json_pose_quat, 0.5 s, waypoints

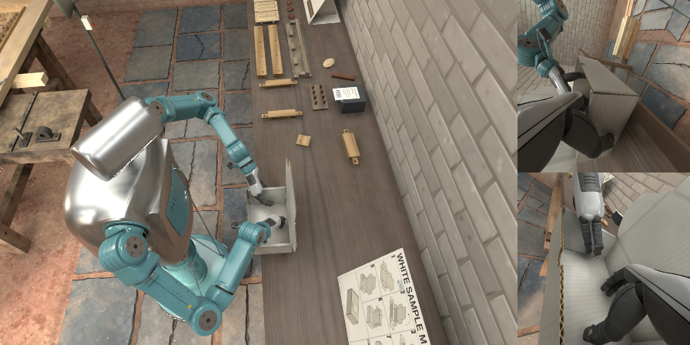R 446 -51 857, 2 0 -100, 70 72 1, 67, tips 13 4 124, 21 87 125, 4 85 125. L 442 107 870, 57 4 -82, -5 100 1, 32, tips 16 -36 121, 20 -80 127, 4 -88 125. Base. Camera 443 -566 2058, -2 55 -83, 100 -5 -6
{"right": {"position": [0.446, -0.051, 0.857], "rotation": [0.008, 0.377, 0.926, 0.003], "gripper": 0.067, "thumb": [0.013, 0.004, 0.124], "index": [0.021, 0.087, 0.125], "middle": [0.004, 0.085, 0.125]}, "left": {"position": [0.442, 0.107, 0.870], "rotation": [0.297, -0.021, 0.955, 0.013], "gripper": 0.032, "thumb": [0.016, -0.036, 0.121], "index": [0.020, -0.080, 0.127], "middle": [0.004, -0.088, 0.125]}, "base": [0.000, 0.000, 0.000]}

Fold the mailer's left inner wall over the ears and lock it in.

{"right": {"position": [0.444, -0.051, 0.847], "rotation": [0.006, 0.376, 0.926, 0.004], "gripper": 0.064, "thumb": [0.015, 0.007, 0.124], "middle": [0.004, 0.087, 0.126]}, "left": {"position": [0.441, 0.102, 0.871], "rotation": [0.295, -0.021, 0.955, 0.009], "gripper": 0.005, "thumb": [0.018, -0.064, 0.112], "index": [0.021, -0.062, 0.122], "middle": [0.004, -0.074, 0.123]}}
